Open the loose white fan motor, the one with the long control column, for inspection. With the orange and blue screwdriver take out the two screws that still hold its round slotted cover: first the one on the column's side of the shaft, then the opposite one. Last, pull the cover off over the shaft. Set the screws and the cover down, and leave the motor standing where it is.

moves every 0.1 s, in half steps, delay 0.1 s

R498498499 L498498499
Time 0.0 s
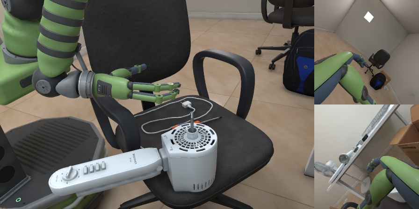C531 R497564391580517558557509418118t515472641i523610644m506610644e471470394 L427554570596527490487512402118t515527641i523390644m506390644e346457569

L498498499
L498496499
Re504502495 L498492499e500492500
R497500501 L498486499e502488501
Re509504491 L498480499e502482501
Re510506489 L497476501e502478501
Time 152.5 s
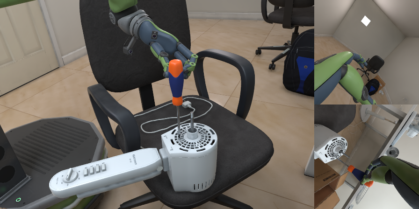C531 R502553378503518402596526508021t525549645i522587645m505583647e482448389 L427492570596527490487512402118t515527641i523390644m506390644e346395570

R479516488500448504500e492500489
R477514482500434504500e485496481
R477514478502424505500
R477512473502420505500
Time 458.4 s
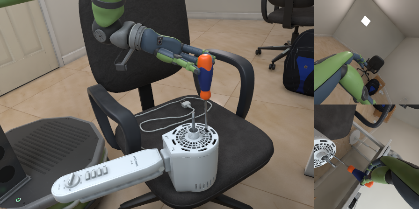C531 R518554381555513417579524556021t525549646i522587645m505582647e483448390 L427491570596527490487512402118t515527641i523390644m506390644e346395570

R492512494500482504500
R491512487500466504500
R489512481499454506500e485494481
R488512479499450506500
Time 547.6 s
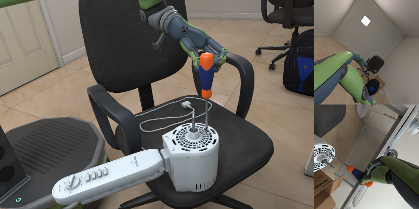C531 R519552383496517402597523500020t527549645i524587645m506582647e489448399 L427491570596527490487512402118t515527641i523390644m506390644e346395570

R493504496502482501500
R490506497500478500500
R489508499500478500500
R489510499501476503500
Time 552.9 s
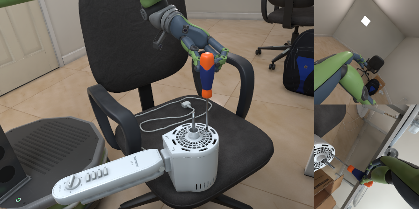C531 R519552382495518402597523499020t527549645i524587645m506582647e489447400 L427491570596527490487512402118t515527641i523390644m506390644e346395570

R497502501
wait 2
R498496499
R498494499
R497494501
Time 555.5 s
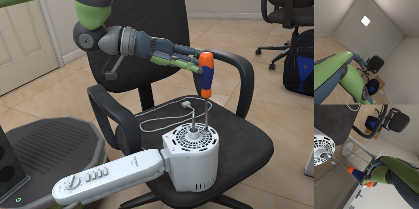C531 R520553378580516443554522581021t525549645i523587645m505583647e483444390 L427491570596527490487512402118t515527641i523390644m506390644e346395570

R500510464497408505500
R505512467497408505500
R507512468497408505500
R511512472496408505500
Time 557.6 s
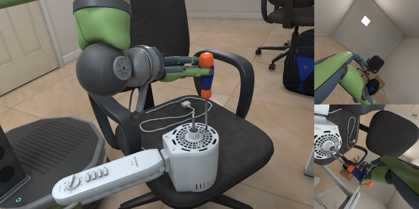C531 R524552374594518529467523592020t527549645i524587645m506582647e479453384 L428491569596527490487512402118t515527641i523390644m506390644e346395570

R480490523500590500500
R478494532500606500500
R481498535500612500500
R482500536500610500500e506462514
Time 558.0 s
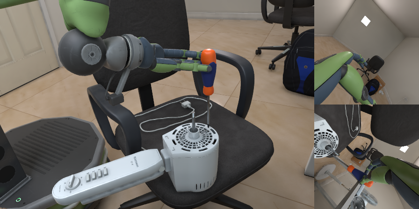C531 R523550374599517498498524597020t527549645i524587645m506582647e479443386 L427491570596527490487512402118t515527641i523390644m506390644e345395570

R487500536501606503500e508478515
R490500533501602503500
R496500531501600503500
R502500532502598501500
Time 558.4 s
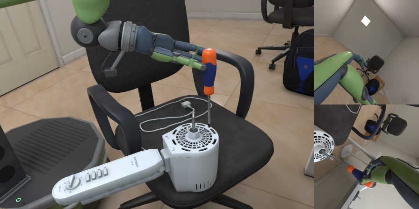C531 R521550377576517437559523577020t527549645i524587645m506582647e481439389 L428491570596527490487512402118t515527641i523390644m506390644e346395570

R507498530500598500500e532520540
R512498530500600500500e530530539
R516500526500600500500e530534539
R519502525501596498500e526540533
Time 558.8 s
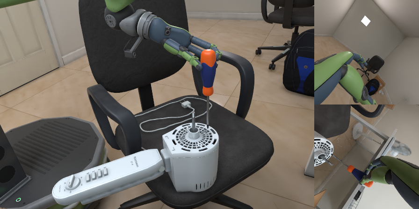C531 R519550380533517407590524536020t527549645i524587645m506582647e485441395 L428491570596527490487512402118t515527641i523390644m506390644e346395570

R512506517501568498500e518534522
R505506509501534498500e511522514
R497506501500506500500e503512504
R496504498500494500500e499504497
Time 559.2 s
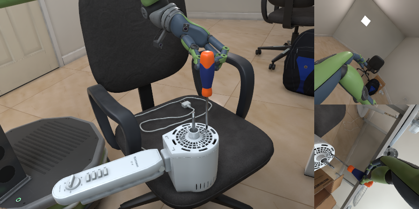C531 R519551383493518402597524497020t527549645i524587645m506582647e489447399 L428492570596527490487512402118t515527641i523390644m506390644e346395570

R496504498e499504497
R496504498e503504504
R496502500501498498500e503502504
R497502501e500504500
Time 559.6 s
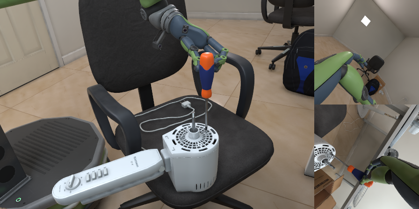C531 R519552383495518402597524499020t527549645i524587645m506582647e489447399 L428491570596527490487512402118t515527641i523390644m506390644e346395570

hold
hold
hold
hold
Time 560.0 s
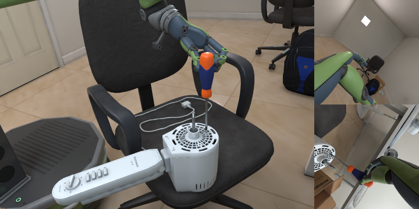C531 R519552383496518402597523500020t527549645i524587645m506582647e489447399 L427491570596527490487512402118t515527641i523390644m506390644e346395570

R495502497500494500500
R491502496502488501500
R488504497502482501500
R488504497502478501500
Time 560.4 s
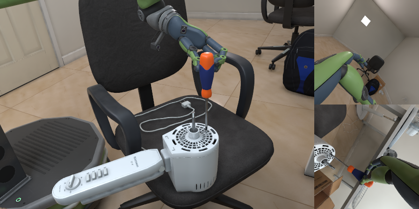C531 R519552383499518402597523503020t527549645i524587645m506582647e489447399 L428491570596527490487512402118t515527641i523390644m506390644e346395570

R489508499502478501500
R489510499502476501500
R487512498502470501500
R483514494501460503500e490504484
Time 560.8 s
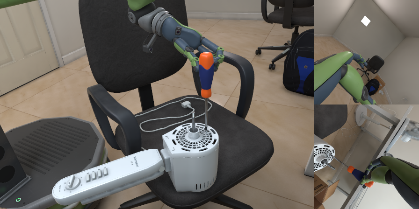C531 R519553383511518402596522515021t526549645i523587645m505582646e488446399 L427491570596527490487512402118t515527641i523390644m506390644e346395570

R480512486501442503500e485498477
R477512478501428503500e478494467
R477512473501418503500e477486464
R479510470500412504500e474490463
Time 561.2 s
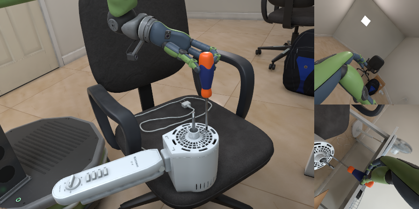C531 R519553381535517408590522538021t526549645i523587645m505582647e486445396 L427491570596527490487512402118t515527641i523390644m506390644e346395570

R480510468500410504500e474490463
R485510466499408506500e473498464
R488510465499408506500
R493510465499408506500
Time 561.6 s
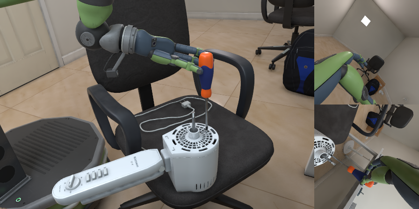C531 R519553378577516438558521578021t525549645i523587645m505582647e482443390 L427492570596527490487512402118t515527641i523390644m506390644e346395570

R496510467497408505500
R501510467497408505500
R505510467497408505500
R509512469497408505500
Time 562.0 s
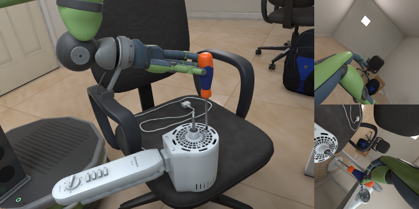C531 R521553375597516481515522596021t526549645i523587645m505582647e480445386 L427491570596527490487512402118t515527641i523390644m506390644e346395570

R512512470496408505500
R514512476496414505500
R511512483496436505500
hold
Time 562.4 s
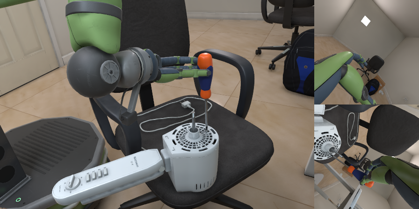C531 R523553373596516523474522594021t526549645i522587645m505582647e478454384 L427491570596527490487512402118t515527641i523390644m506390644e346395570

hold
hold
hold
hold
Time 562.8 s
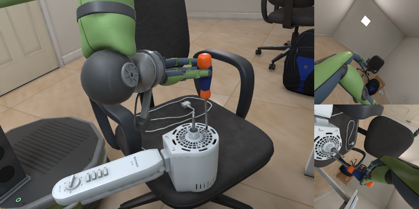C531 R524553373591517537460521589021t526549645i522587645m505582647e478458383 L427491570596527490487512402118t515527641i523390644m506390644e346395570

R496508503496502500500
R498504504496506500500
R499500506496510500500
R501496507496512500500
R499490506497510501500
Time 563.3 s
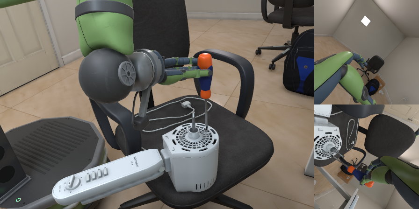C531 R524553373592517534463522590021t526549645i522587645m505582647e478456384 L427491570596527490487512402118t515527641i523390644m506390644e346395570

R499484506497510501500
R494482508497530501500
R486484515498558499500
R480488523500590500500
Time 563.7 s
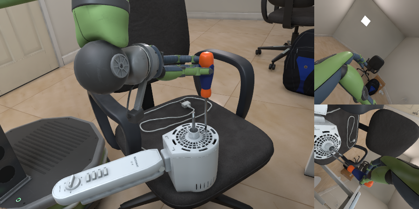C531 R524551374595518526470523593020t527549645i524587645m506582647e479452385 L428491569596527490487512402118t515527641i523390644m506390644e346395570

R478494532500608500500
R481498535502612501500
R482500536501610503500e506464516
R488500534501606503500e509480518
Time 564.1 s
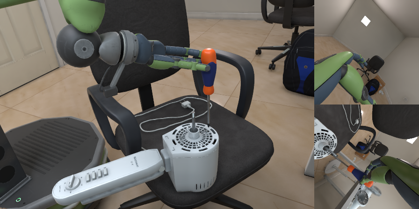C531 R522550375595517475521523595020t527549645i524587645m506582647e480441387 L427491570596527490487512402118t515527641i523390644m506390644e346395570

R492498534499602502500e515494523
R495500533501600503500
R500500531499598502500
R507500530500598500500e532518540
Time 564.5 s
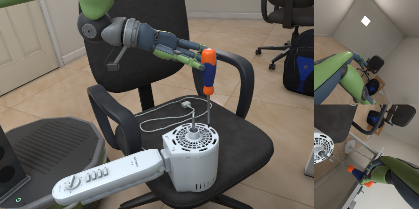C531 R520550377566518427569523569020t527549645i524587645m506582647e482439391 L428491570596527490487512402118t515527641i523390644m506390644e346395570

R513500529500600500500
R515500528501600498500
R517502524501594498500e528538538
R512504517501566498500e519532525
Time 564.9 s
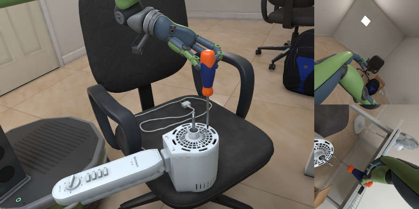C531 R519550380520518404594523524020t527549645i524587645m506582647e487442397 L428491570596527490487512402118t515527641i523390644m506390644e346395570

R505506509502534501500e507522508
R499506502500508500500e501510498
R496506498500494500500e499508497
R496504498e499506497
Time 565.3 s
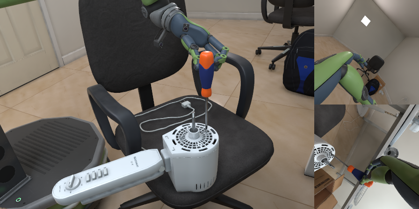C531 R519551383493518402597524497020t527549645i524587645m506582647e489446400 L428491570596527490487512402118t515527641i523390644m506390644e346395570

R496504498e503504504
R497502501e503502504
Re503502504
hold
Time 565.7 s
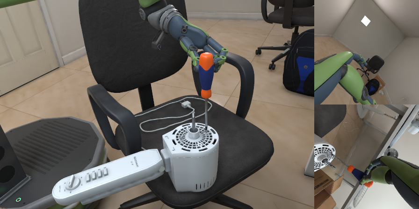C531 R519552382496518402597523500020t527549645i524587645m506582647e489446400 L427491570596527490487512402118t515527641i523390644m506390644e346395570

hold
hold
R497502501500494500500
R495502502500488500500
R493504501499482502500
